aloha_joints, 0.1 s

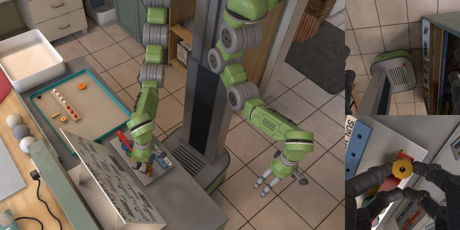R joints -38 37 12 60 127 139 143, 514 146 86, 0 0 -100, 93 37 0, 20, tips 18 -18 146, 18 18 146, -18 7 143, -18 -7 142. L joints 65 -23 82 55 117 152 -145, 245 555 125, 0 0 -100, 96 -29 0, 126, tips 18 74 147, 18 -74 147, -18 -74 147, -18 74 147. Torso joints 789. Base. Camera 905 618 1135, -48 -42 -77, -68 73 2
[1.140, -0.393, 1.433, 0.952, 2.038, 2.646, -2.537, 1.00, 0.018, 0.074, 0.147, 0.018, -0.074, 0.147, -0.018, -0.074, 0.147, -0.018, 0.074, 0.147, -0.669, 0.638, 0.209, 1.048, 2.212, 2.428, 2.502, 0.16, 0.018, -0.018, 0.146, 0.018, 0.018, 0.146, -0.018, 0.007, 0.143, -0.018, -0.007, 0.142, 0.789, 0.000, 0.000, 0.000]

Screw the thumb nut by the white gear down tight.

[1.140, -0.393, 1.433, 0.952, 2.038, 2.646, -2.537, 1.00, 0.018, 0.074, 0.147, 0.018, -0.074, 0.147, -0.018, -0.074, 0.147, -0.018, 0.074, 0.147, -0.668, 0.644, 0.218, 1.029, 2.216, 2.423, 2.397, 0.04, 0.018, -0.017, 0.146, 0.018, 0.017, 0.145, -0.018, 0.007, 0.143, -0.018, -0.006, 0.142, 0.789, 0.000, 0.000, 0.000]
